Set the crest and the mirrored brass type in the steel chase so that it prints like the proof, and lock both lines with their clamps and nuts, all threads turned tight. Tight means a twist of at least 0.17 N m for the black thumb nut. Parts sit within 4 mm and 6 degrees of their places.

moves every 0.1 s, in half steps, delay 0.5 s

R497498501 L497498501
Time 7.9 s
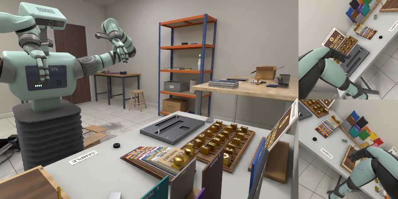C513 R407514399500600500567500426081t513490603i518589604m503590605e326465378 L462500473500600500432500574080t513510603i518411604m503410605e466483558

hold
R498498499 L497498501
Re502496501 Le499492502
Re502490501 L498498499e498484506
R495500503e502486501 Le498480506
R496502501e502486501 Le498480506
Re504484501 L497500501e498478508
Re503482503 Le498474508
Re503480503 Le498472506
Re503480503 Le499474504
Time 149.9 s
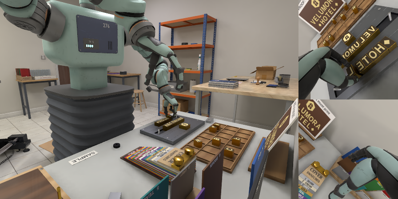C513 R509514354500600500576500435081t513490603i518589604m503590605e434444327 L526567450491599505423489563011t513477604i513444605m506463553e520508536

L492500498495500494500
L492498498497500497500
L492498498
L494498498
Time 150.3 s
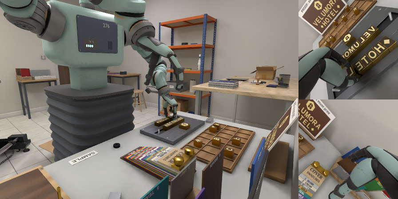C513 R508514354500600500576500435081t513490603i518589604m503590605e434444327 L526568449496600500423497563011t513477604i513444605m505462553e517509537

hold
hold
Lt502491498i501509498
Lt501497499i500503499
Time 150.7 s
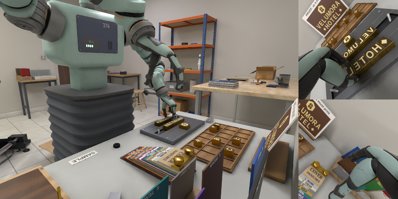C513 R509514354500600500576500435081t513490603i518589604m503590605e434444327 L525569449500600498423501563011t513477604i513444605m505462553e515510538

Lt500501500i500499500
Lt500501500i500499500
Lt500502500i500498500
Lt500502500i500498500
Lt500502500
Lt500502500m500501502
L498494499m500501505e509496499
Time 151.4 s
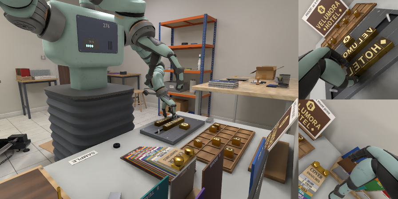C513 R509514354500600500576500435081t513490603i518589604m503590605e434444327 L525569449500600498423501563013t512478604i513442605m505462553e514510538

L503470499i500499500
L511448493m500500505
L538450472500502500500m500500505
L567466452502504501500t501501500
L583480442503506499500e561492446
L586488439501506498500m500500501e556492442
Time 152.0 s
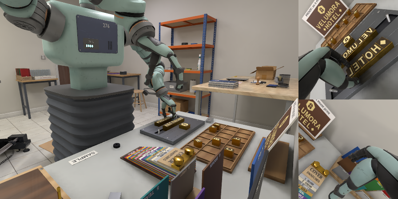C513 R508514354500600500576500435081t513490603i518589604m503590605e434444327 L524569449500600498423501563016t512481604i513440605m505463555e515510537

L586492439500504500500
L584494440500504500500
L581494442501504498500
L576496446501504498500
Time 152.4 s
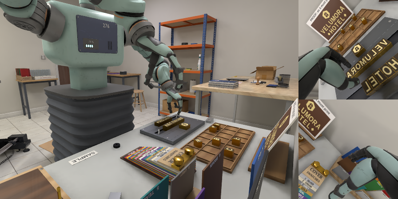C513 R508514354500600500576500435081t513490603i518589604m503590605e434444327 L536559441499600499424500565017t512481604i513439605m506463561e526507530

L562496456499504497500
L543496469
L520498483
hold
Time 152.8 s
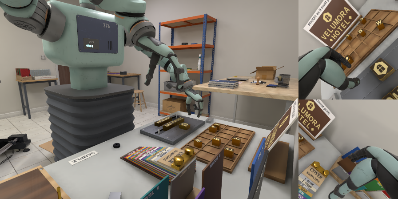C513 R509514354500600500576500435081t513490603i518589604m503590605e434443327 L553558429499600500426499567018t513482604i513439605m506463562e534507520

L497496501
hold
L497500501
L497512501
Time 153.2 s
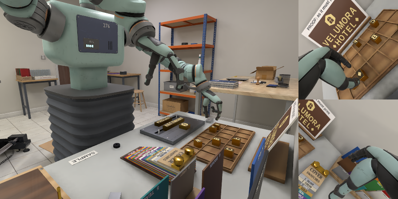C513 R509514354500600500576500435081t513490603i518589604m503590605e434443327 L567558419500600500428500569018t513482604i513439605m506463562e539506509

L498522499
L498532499
L497538501
L497532503
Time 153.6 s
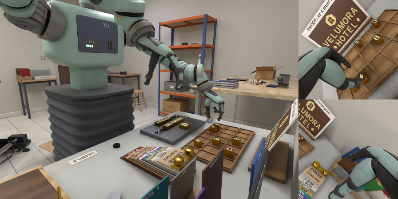C513 R508514354500600500576500435081t513490603i518589604m503590605e434443327 L568558419500600499428500569018t513482604i513439605m506463562e540506509

L497524501
L498512499
hold
hold
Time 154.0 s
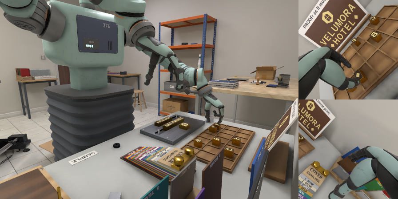C513 R509514354500600500576500435081t513490603i518589604m503590605e434443327 L568565419500600499428500569018t513482604i513439605m506463562e538510508

hold
Lt500496500i500505500
hold
Lt500496500i500505500
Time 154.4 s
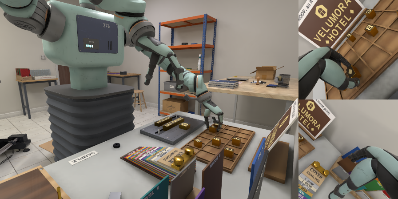C513 R509514354500600500576500435081t513490603i518589604m503590605e434443327 L568570419500600499428500569018t513482604i513439605m506463562e536511507

Lt499500500i500501500
Lt500495499i500506498m500500499
Lt501490498i501511497m500500497
Lt501487497i501512496
Li502511497m500500497
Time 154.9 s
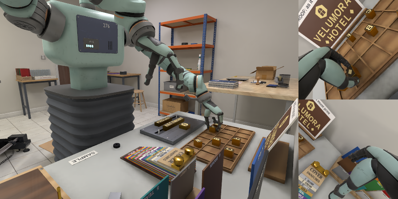C513 R509514354500600500576500435081t513490603i518589604m503590605e434443327 L568570419500600499428500569013t513479604i513443606m506463562e536511507

L497482501t501487497i502512497m500500497
L497458501
L486444512502500501500m500500497e516470516
L463446532503500503500
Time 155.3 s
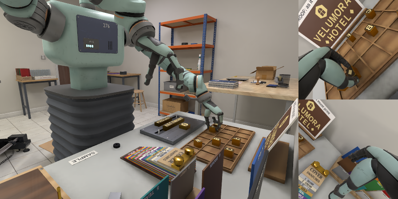C513 R509514354500600500576500435081t513490603i518589604m503590605e434443327 L568570419500600499428500569011t513478604i513445605m506463560e536511507

L441462549503498503500
L429480559505498504500i502513496m500500498
L423492564505496506500
L423498566505496506500
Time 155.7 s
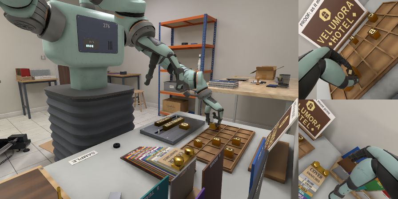C513 R509514354500600500576500435081t513490603i518589604m503590605e434443327 L567562420500600500428500569011t513478604i513445605m506463556e538508509

L423502566505498506500
L423504566505498506500
L425508565505496506500
L429514559505496506500
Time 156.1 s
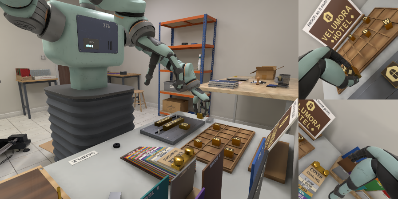C513 R508514354500600500576500435081t513490603i518589604m503590605e434443327 L553557432497600503426496568011t513478604i513445605m506463554e535504521

L446522544505498506500
L469530524e484506512
L487528508e491508501
hold
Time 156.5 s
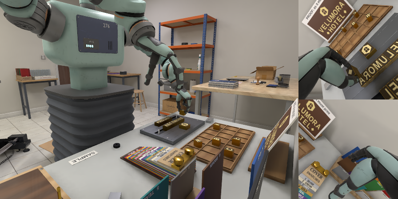C513 R509514354500600500576500435081t513490603i518589604m503590605e434444327 L538558445494600505425492566011t513478604i513445605m506463554e530502531

hold
hold
hold
L498502499499500497500
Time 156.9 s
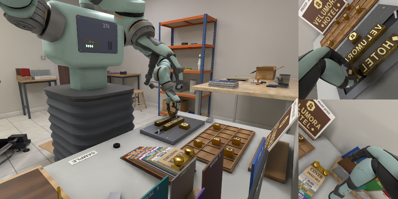C513 R508514354500600500576500435081t513490603i518589604m503590605e434444327 L529565453491599507425489565011t513478604i513445605m506463554e523502538

L498506499
L498506499
L498504499501500498500
L498502499497500497500
L497500497495500494500
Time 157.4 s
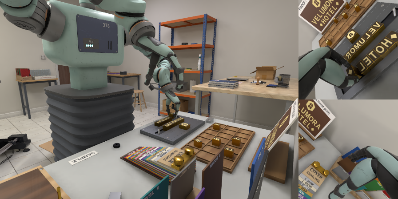C513 R509514354500600500576500435081t513490603i518589604m503590605e434443327 L529566453491599507425489565011t513478604i513445605m506463554e522502538

L496500499494500492500
L496502501491500489500
L494502500492500491500
L492500500494500494500t501487496i501511497m500499499
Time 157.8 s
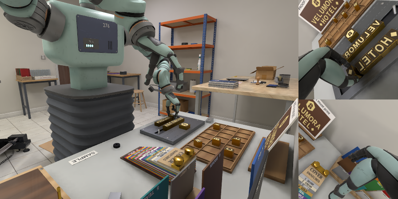C513 R509514354500600500576500435081t513490603i518589604m503590605e434443327 L529567453493600507425490565011t513478604i513445605m506463554e522503537

L492498498
L495498496
hold
hold
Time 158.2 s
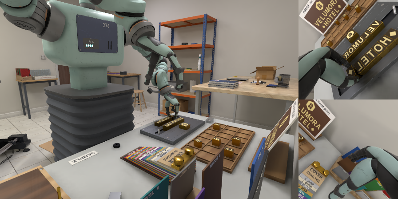C513 R508514354500600500576500435081t513490603i518589604m503590605e434443327 L529568453498600502424498565011t513478604i513445605m506463554e518505539

Lt501491498i501509498
Lt500497499i500503499
Lt500501500i500499500
Lt500501500i500499500
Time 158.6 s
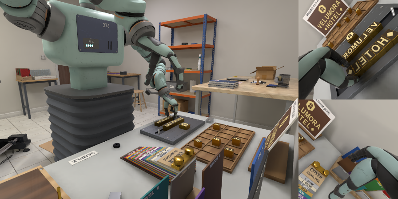C513 R509514354500600500576500435081t513490603i518589604m503590605e434443327 L528569452501600499424501565011t513478604i513445605m506462553e516506540

Lt500502500i500498500
L496498501t500502500i500498500
Lt500503500i500497500
Lt500501500m500500501
L498496499m500501504
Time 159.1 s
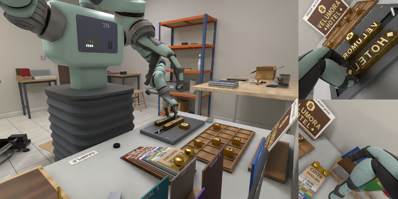C513 R509514354500600500576500435081t513490603i518589604m503590605e434443327 L528569452501600499424501565013t513479604i512444605m506462553e516506540

Lm500502506
L498494499m500501506
L497482501m500500505
L497466501m500500504
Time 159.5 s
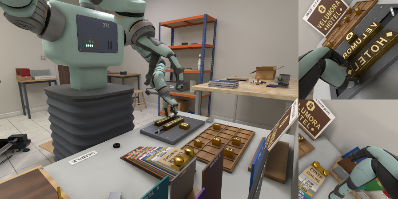C513 R509514354500600500576500435081t513490603i518589604m503590605e434443327 L528569452501600499424502565017t513481604i512441605m506462553e516506540

L498456499m500500502
L498452499m499500502
L498460499e503494503
L498468499e490506505
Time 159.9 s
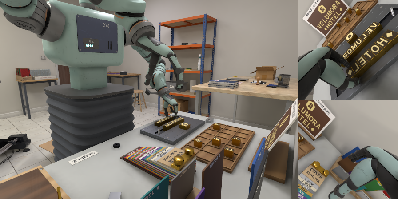C513 R509514354500600500576500435081t513490603i518589604m503590605e434443327 L528569452501600499424501565017t512482604i512440605m506464558e516506540

L497482501e489508503
hold
hold
L498496499
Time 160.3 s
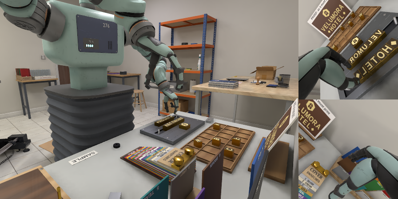C513 R509514354500600500576500435081t513490603i518589604m503590605e434443327 L528560452501600499424501565017t512482604i512440605m506464562e518503541

Li500499500
Lt500503501i501495501m500500503
Lt500512502i502487502m500498517
Lt500522500i504479500m499480535
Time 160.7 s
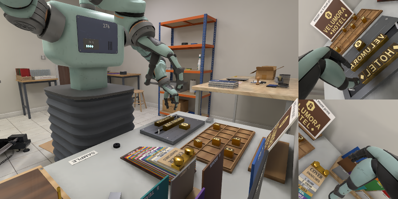C513 R509514354500600500576500435081t513490603i518589604m503590605e434444327 L528556452501600499424501565017t512482604i512440606m505464562e516503542

Lt500524498i505477497m500454538
Lt500519497i506484497m500454525
Lm502464508
Lm501483500
hold
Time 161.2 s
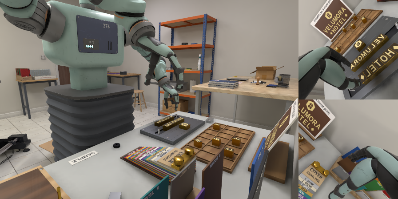C513 R509514354500600500576500435081t513490603i518589604m503590605e434444327 L528556452501600499424501565028t512488606i514431607m505464573e517503542

hold
L501498498500502500500t500498501i500502501m500501500
L516498495500520500500t500489501i500509501m500507500
L532498491500540500500t500483501i500514501m500512500
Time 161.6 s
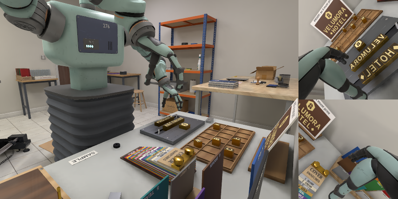C513 R509514354500600500576500435081t513490603i518589604m503590605e434444327 L528556452501600499424501565080t512510603i520411604m505413605e517503542

L538500493500556500500i500512500m500512500
L536500499500564500500t500488500i500510500m500512500
L535498503500568500500t500489500i500511500m500512500
L532498504500570500500t500494500i500510500m500512500
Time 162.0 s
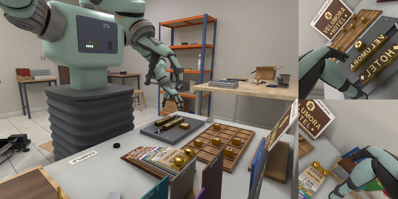C513 R508514354500600500576500435081t513490603i518589604m503590605e434444327 L529556451501600499429501570080t512508604i520414605m505413605e519500542

L530496503499560502500t500495500i500504500m500505500
L526496504499550502500t500501500
L526496504500546500500t501496500i500502500m500501500
L529498503501548498500t500498500m500502500
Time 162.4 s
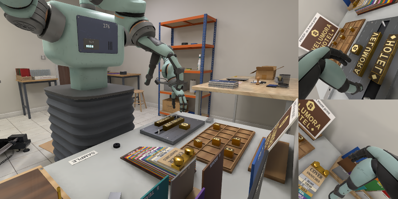C513 R509514354500600500576500435081t513490603i518589604m503590605e434444327 L538557451500600499468501595049t512491604i520429606m505428605e532481539

L527498502501554498500t501496500i500503500m500503500
L525496500500562500500t500499500i500501500m500501500
L529496501499566502500m500501500
L532496499499570502500
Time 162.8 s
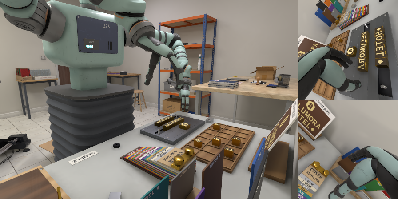C513 R509514354500600500576500435081t513490603i518589604m503590605e434444327 L544557451500600499505501600041t512488604i520434606m505434605e539469533

L534498500500572500500
L533500502501570498500
L532498504503570499500
L533498502503570499500
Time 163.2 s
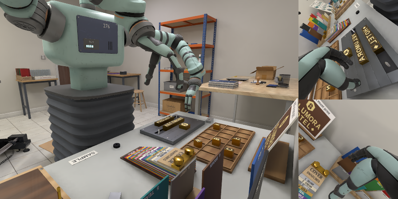C513 R509514354500600500576500435081t513490603i518589604m503590605e434444327 L551557452500600499546500589035t513484604i520437606m505436605e542471528

L535500503503570499500
L535500503503572497500
L535498503501572496500
L534498504501570496500
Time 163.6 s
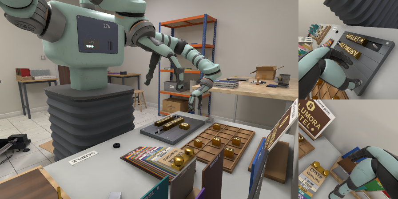C513 R509514354500600500576500435081t513490603i518589604m503590605e434444327 L560558452499600499589502546035t513485604i520437606m505437605e548481515

L532498504503568497500
L529498503503560497500
L522498503503548497500
L514498502503534499500
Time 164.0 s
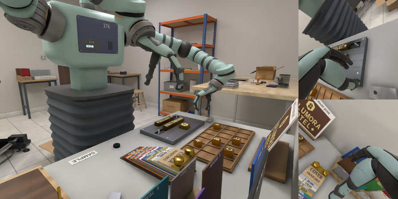C513 R509514354500600500576500435081t513490603i518589604m503590605e434444327 L567558453499600499600501500035t513485604i520437606m505437605e551484504

L506498502501516498500
hold
hold
hold
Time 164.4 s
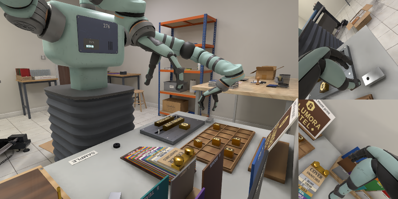C513 R509514354500600500576500435081t513490603i518589604m503590605e434443327 L575558453499600500587500450035t513485604i520437606m505437605e553486491

hold
hold
hold
hold
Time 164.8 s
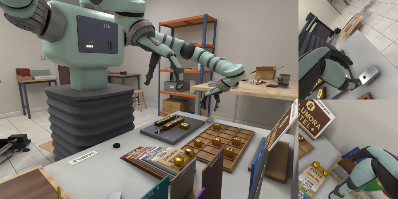C513 R509514354500600500576500435081t513490603i518589604m503590605e434443327 L576558453500600500583500444035t513485604i520437606m505437605e553487490

L497508501
L499520504
L499528504500502500500
L499534504
L499536504
L499534502
L497528501
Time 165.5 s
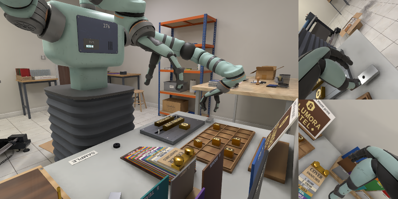C513 R509514354500600500576500435081t513490603i518589604m503590605e434444327 L576560454500600500583500444035t513485604i520437606m505437605e553487490

L497518501501502498500
L497508501
hold
hold
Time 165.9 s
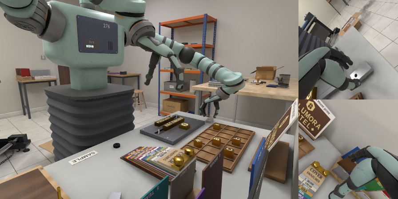C513 R509514354500600500576500435081t513490603i518589604m503590605e434444327 L577570454499600500583500444035t513485604i520437606m505437605e551494486

hold
Lt500495500i500506500m500505500
Lt500489500m500511500
Lt500490500i500506500
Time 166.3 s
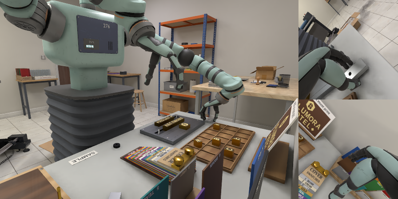C513 R509514354500600500576500435081t513490603i518589604m503590605e434444327 L577573454500600500582500443035t513485604i520437606m505437605e550496485

Lt500496500i500506500m500505500
Lt500498499i500503499m500501499
Lt501491497i499504498m500504497
Lt501484495i499506498m500506497
Lt501483495m500507497
Li499507499
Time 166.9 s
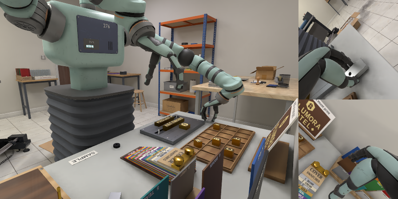C513 R509514354500600500576500435081t513490603i518589604m503590605e434444327 L577573455500600500582500443023t513478605i520442606m505444606e550496485

Lt501485496i499508498m500508498
hold
hold
L498484499
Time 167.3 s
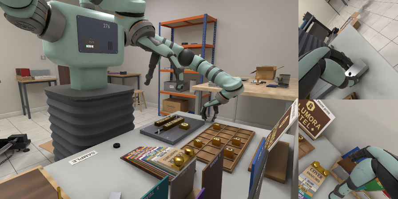C513 R509514354500600500576500435081t513490603i518589604m503590605e434444327 L577573455500600500582500443021t513478604i520444605m505444605e550496485

L496460499
L491444501500490500500
L484440503500472500500
L475452505500454500500
